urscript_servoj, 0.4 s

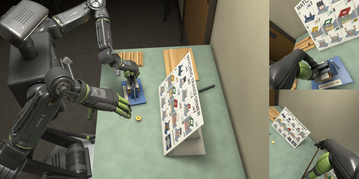R joints 35 115 14 107 118 -94 22, 287 -400 499, 0 0 -100, 100 0 0, 96, tips 15 -12 123, 21 106 124, 4 106 125, -13 107 122, -28 104 102. L joints 95 27 -111 122 46 -82 111, 437 62 111, 1 -1 -100, -99 -12 -1, 3, tips 14 -36 125, 24 -52 126, 6 -56 125, -10 -43 56, -22 -42 51. Torso joints 443. Base. Camera 301 -938 1234, 9 64 -77, 97 -22 -6
servoj([0.6145, 2.0089, 0.2509, 1.8689, 2.0530, -1.6324, 0.3765]) # right
rq_move(0) # right
set_thumb([0.015, -0.012, 0.123]) # right
set_index([0.021, 0.106, 0.124]) # right
set_middle([0.004, 0.106, 0.125]) # right
set_ring([-0.013, 0.107, 0.122]) # right
set_little([-0.028, 0.104, 0.102]) # right
servoj([1.6576, 0.4706, -1.9404, 2.1233, 0.8058, -1.4259, 1.9369]) # left
rq_move(246) # left
set_thumb([0.014, -0.036, 0.125]) # left
set_index([0.024, -0.052, 0.126]) # left
set_middle([0.006, -0.056, 0.125]) # left
set_ring([-0.010, -0.043, 0.056]) # left
set_little([-0.022, -0.042, 0.051]) # left
set_torso([0.443])
set_base([0.000, 0.000, 0.0000])

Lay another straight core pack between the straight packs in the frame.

servoj([1.6534, 0.4683, -1.9419, 2.1225, 0.8001, -1.4259, 1.9403]) # left
rq_move(255) # left
set_thumb([0.019, -0.049, 0.122]) # left
set_index([0.023, -0.049, 0.124]) # left
set_middle([0.006, -0.052, 0.124]) # left
set_ring([-0.010, -0.042, 0.056]) # left
set_base([0.000, 0.000, -0.0001])
